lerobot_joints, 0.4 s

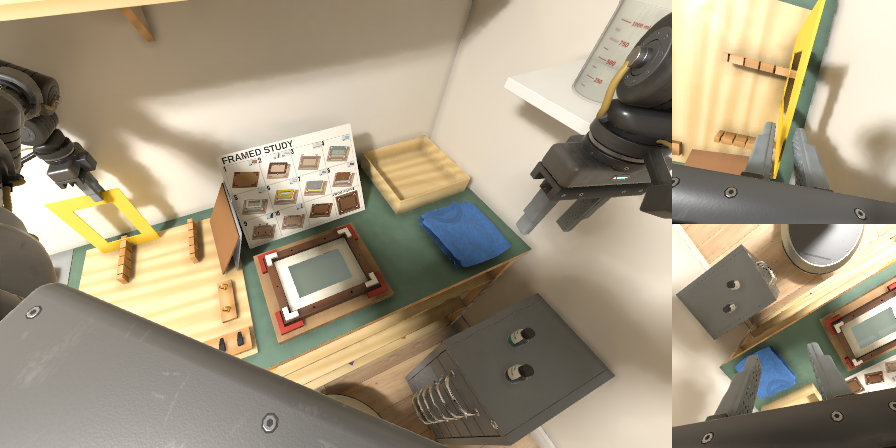R joints 132 24 -114 117 -67 32 157, 450 -170 462, 0 0 -100, -42 91 0, 50. L joints 93 64 -129 29 -72 32 11, 393 794 238, 0 0 -100, 75 66 0, 20. Torso joints 841. Base. Head 20 52. Camera 121 26 769, 58 21 -79, 34 -94 0
{"right_j1.pos": 132.1, "right_j2.pos": 23.9, "right_j3.pos": -113.9, "right_j4.pos": 117.4, "right_j5.pos": -67.5, "right_j6.pos": 31.6, "right_j7.pos": 156.9, "right_grip.pos": 46, "left_j1.pos": 93.5, "left_j2.pos": 64.4, "left_j3.pos": -129.1, "left_j4.pos": 29.3, "left_j5.pos": -71.9, "left_j6.pos": 31.5, "left_j7.pos": 10.6, "left_grip.pos": 18, "t1.pos": 840.5, "forward.pos": 0.0, "left.pos": 0.0, "turn_left.pos": 0.0, "pan.pos": 19.9, "tilt.pos": 52.0}

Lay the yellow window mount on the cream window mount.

{"right_j1.pos": 132.1, "right_j2.pos": 23.9, "right_j3.pos": -113.9, "right_j4.pos": 117.3, "right_j5.pos": -67.5, "right_j6.pos": 31.6, "right_j7.pos": 156.9, "right_grip.pos": 46, "left_j1.pos": 92.3, "left_j2.pos": 64.2, "left_j3.pos": -128.9, "left_j4.pos": 29.0, "left_j5.pos": -70.9, "left_j6.pos": 32.1, "left_j7.pos": 11.1, "left_grip.pos": 18, "t1.pos": 840.5, "forward.pos": 0.0, "left.pos": 0.0, "turn_left.pos": 0.0, "pan.pos": 19.9, "tilt.pos": 52.0}
